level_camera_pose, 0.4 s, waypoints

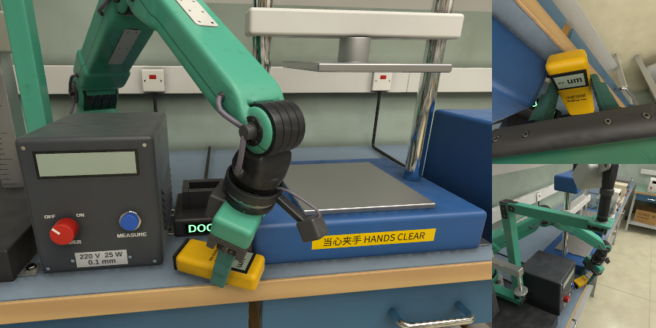R -23 275 400, -23 93 27, -33 19 -93, 51. Camera 299, 0 31 95, 100 -1 0
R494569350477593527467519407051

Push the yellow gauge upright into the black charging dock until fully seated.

R494562349476593529467520408040
